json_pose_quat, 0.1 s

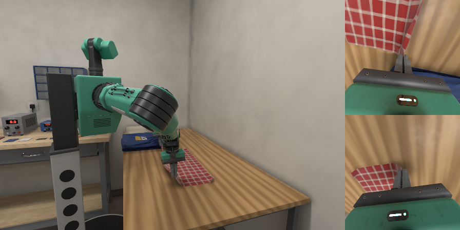R 321 -400 65, 9 -2 -100, -94 34 -9, 3. L 489 31 66, 11 -3 -99, -94 33 -11, 3. Base. Camera -98 -1018 477, 54 83 -15, 84 -55 1
{"right": {"position": [0.321, -0.400, 0.065], "rotation": [0.028, -0.572, 0.819, -0.035], "gripper": 0.003}, "left": {"position": [0.489, 0.031, 0.066], "rotation": [0.035, -0.577, 0.815, -0.042], "gripper": 0.003}, "base": [0.000, 0.000, 0.000]}

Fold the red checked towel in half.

{"right": {"position": [0.338, -0.406, 0.084], "rotation": [0.023, -0.573, 0.818, -0.028], "gripper": 0.005}, "left": {"position": [0.507, 0.024, 0.084], "rotation": [0.025, -0.576, 0.817, -0.030]}, "base": [0.000, 0.000, -0.001]}
